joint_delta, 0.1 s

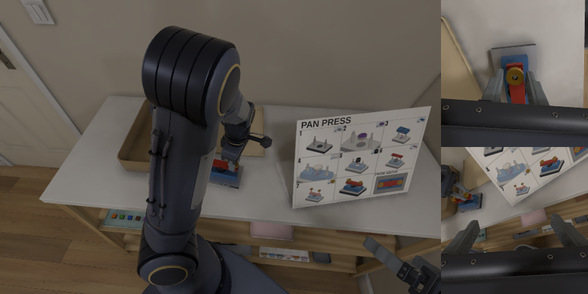R joints 7 -29 2 140 33 43 131, 306 -149 255, 52 56 -64, 42 -82 -38, 110. L joints -40 28 -57 116 6 43 85, 387 266 90, 0 0 -100, -98 -21 0, 34. Torso joints 497. Base. Head 38 51. Camera 31 47 686, 50 39 -78, 62 -79 0

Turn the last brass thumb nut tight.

L455541430501577508706500 B500500500 E499500
